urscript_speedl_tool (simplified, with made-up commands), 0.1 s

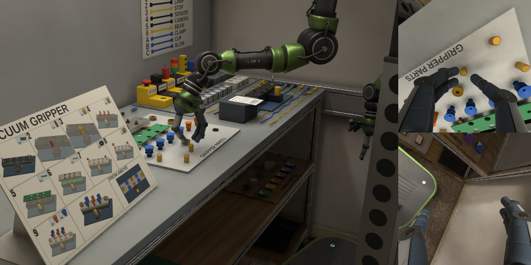R 667 719 1811, -14 87 48, -4 -49 87, 126, tips 0 -75 146, 12 74 147, -12 74 147. L -24 523 1349, 5 100 3, -88 6 -47, 21, tips 0 19 145, 12 -18 147, -12 -18 147. Base. Camera 1440, 0 35 94, 100 -1 0

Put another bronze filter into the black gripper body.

right: speedl(in_tool([0.000, 0.000, 0.000, 0.00, 0.00, 0.00]), a=5)
right: rq_move(0)
right: set_thumb([0.000, 0.000, 0.000])
right: set_index([0.000, 0.000, 0.000])
right: set_middle([0.000, 0.000, 0.000])
left: speedl(in_tool([-0.003, -0.002, 0.028, 0.00, 0.00, 0.00]), a=5)
left: rq_move(214)
left: set_thumb([0.000, 0.000, 0.000])
left: set_index([0.000, 0.000, 0.000])
left: set_middle([0.000, 0.000, 0.000])
set_base([0.000, 0.000, 0.00])
